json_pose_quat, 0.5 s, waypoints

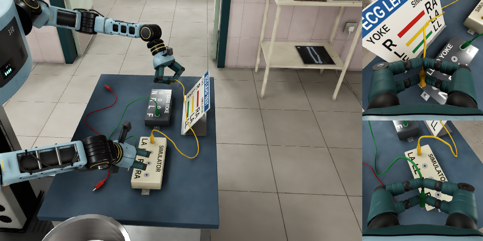R 517 -181 88, 26 65 -72, 93 -36 0, 0, tips 19 -6 108, 19 7 107, -19 11 107, -19 -11 107. L 603 209 88, 45 -53 -72, -78 -63 -2, 0, tips 19 5 108, 19 -6 109, -19 -11 107, -19 11 107. Base. Camera 700 -860 806, -5 76 -64, 100 6 0
{"right": {"position": [0.517, -0.181, 0.088], "rotation": [0.212, -0.765, -0.523, -0.311], "gripper": 0.000, "thumb": [0.019, -0.006, 0.108], "index": [0.019, 0.007, 0.107], "middle": [-0.019, 0.011, 0.107], "ring": [-0.019, -0.011, 0.107]}, "left": {"position": [0.603, 0.209, 0.088], "rotation": [0.153, 0.836, -0.403, 0.340], "gripper": 0.000, "thumb": [0.019, 0.005, 0.108], "index": [0.019, -0.006, 0.109], "middle": [-0.019, -0.011, 0.107], "ring": [-0.019, 0.011, 0.107]}, "base": [0.000, 0.000, 0.000]}

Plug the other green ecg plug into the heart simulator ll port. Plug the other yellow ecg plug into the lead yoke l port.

{"right": {"position": [0.552, -0.128, 0.106], "rotation": [0.216, -0.741, -0.286, -0.568], "thumb": [0.019, 0.004, 0.099], "index": [0.019, -0.008, 0.094], "middle": [-0.019, -0.004, 0.095], "ring": [-0.019, 0.003, 0.095]}, "left": {"position": [0.575, 0.144, 0.107], "rotation": [0.192, 0.751, -0.245, 0.583], "thumb": [0.019, -0.005, 0.100], "index": [0.019, 0.010, 0.094], "middle": [-0.019, 0.004, 0.095], "ring": [-0.019, -0.003, 0.096]}}
